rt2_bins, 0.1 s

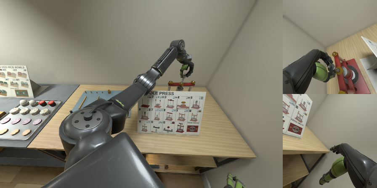R 368 -134 72, 58 0 -81, 81 -2 58, 96, tips 15 -12 123, 21 106 124, 4 106 125, -13 107 122, -28 104 102. L 679 331 290, 0 1 -100, -91 41 0, 26, tips 18 -27 124, 23 -68 125, 6 -68 125, -10 -40 63, -21 -40 57. Base. Head 51 43. Camera 75 66 648, 46 57 -68, 78 -63 0

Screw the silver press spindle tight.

0 128 128 128 128 128 128 0 128 128 128 128 128 128 128 128 128 128 128 128 128 128 128 128 128 128 128 128 167 186 128 128 128 128 128 128 128 128 128 128 128 128 128 128 128 128 128 128 128 128
